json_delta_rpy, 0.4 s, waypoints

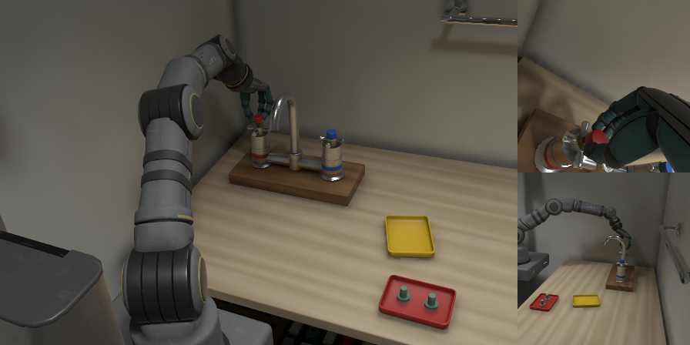R 660 151 161, 0 0 -100, 93 -37 0, 15, tips 13 23 104, 18 50 105, 3 50 105. Base. Camera -385 -404 763, 74 40 -54, 43 -90 -8

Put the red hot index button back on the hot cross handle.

{"arm": {"position": {"x": 3.9, "y": 0.1, "z": -5.8}, "rotation": {"roll": 0.0, "pitch": -0.1, "yaw": 0.2}, "grip": 0.01, "thumb": {"thumb_x": 0.9, "thumb_y": 13.5, "thumb_z": -3.7}, "index": {"index_x": -0.4, "index_y": -7.1, "index_z": -2.6}, "middle": {"middle_x": 0.6, "middle_y": -5.5, "middle_z": -2.5}}, "base": {"forward": 0.1, "left": -0.2, "turn_left": 0.0}}
